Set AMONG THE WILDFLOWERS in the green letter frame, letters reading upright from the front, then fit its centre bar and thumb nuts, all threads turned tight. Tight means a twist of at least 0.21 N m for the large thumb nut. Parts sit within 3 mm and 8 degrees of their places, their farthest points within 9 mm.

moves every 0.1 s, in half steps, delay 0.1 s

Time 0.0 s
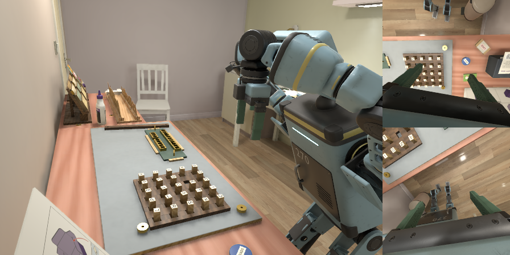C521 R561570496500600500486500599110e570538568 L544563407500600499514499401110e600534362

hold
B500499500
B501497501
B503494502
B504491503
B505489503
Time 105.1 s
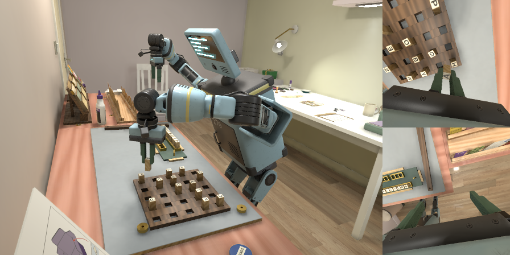C521 R454570616500600500461500592110e483551678 L471609445500600499403501524016e547558439

L503500562500574500500e496496504
L504502561501576499500e494502503
L504498561501576499500e493500504
L504498561500574500500e492498506
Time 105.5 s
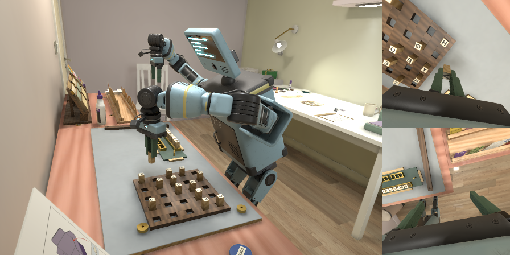C521 R454570617500600500461500592110e483551678 L472609457500600499427501568016e546557440

L504502561500574500500e490498507
L504500561501574499500
L504500561501574499500
L504500561500574500500
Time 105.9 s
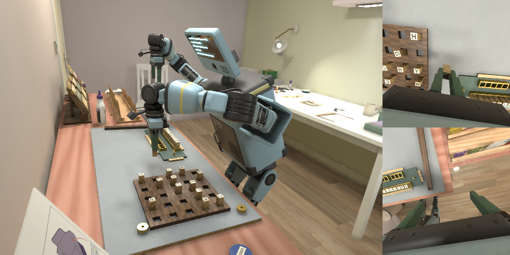C521 R454570617500600500461500592110e483551678 L473609472500600499482501598016e544557442

L506500559500574500500
L504498561500574500500
L504500561503574500500e480500514
L504500561501574499500e477500517
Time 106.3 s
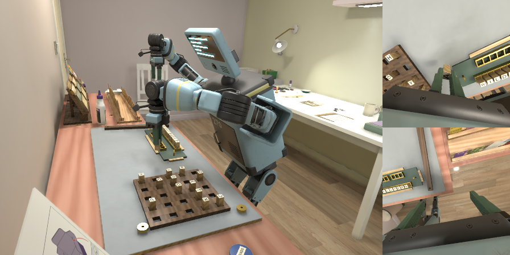C521 R454570616500600500461500592110e483551678 L474609485500600499538501593016e539558444

L504498561500574500500e475500520
L504500561500574500500e475502520
L504502561501566501500e476504518
L504506561500556500500e475506520
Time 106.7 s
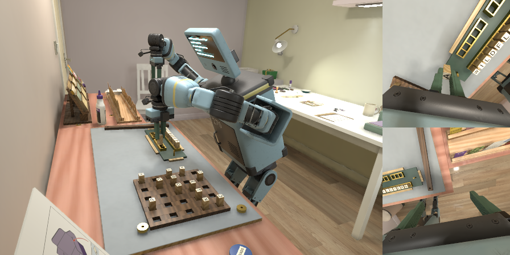C521 R454570616500600500461500592110e483551678 L475609498500600499581501559016e534558449

L504514558500536500500e472502525
L504526552500516500500
L503534534500506500500
L501536516
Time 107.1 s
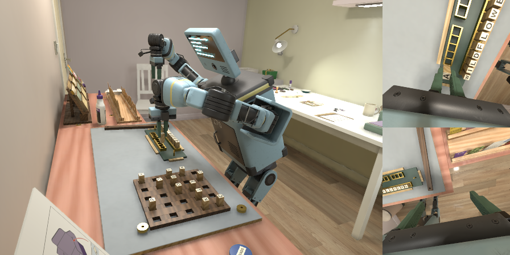C521 R454570617500600500461500592110e483551678 L476613510499600499592501538016e528558454

L500522506
hold
hold
hold
L500510497
